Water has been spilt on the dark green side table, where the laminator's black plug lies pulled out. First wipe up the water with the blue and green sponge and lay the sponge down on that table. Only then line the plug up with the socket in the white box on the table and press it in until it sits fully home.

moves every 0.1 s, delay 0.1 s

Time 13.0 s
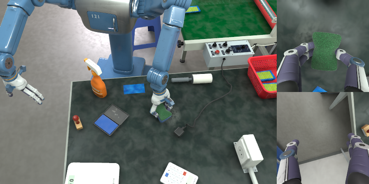C555 R374720399500600500598500479126t500425646i512574647m488574647e392638480 L532750399515598487421504439046t500536645i512474646m488473646e540634464

L531502516t500496500
L532502517501499499500m500501500
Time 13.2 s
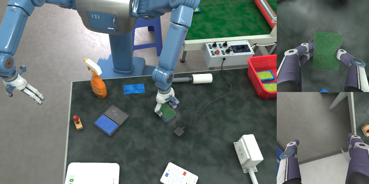C555 R374720399500600500598500479126t500425646i512574647m488574647e392638480 L537750401515598486421503439047t500538646i512474647m488474646e548635466

L532502516
L527501508
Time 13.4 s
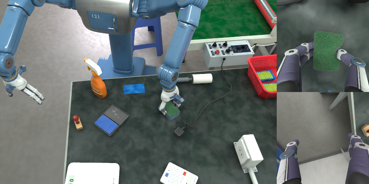C555 R374720399500600500598500479126t500425646i512574647m488574647e392638480 L543750403515598486421503439047t500539646i512474647m488474647e557638470

L520501499t500492499i500502499m500502499
L510502488t500491499i500503499m500503499
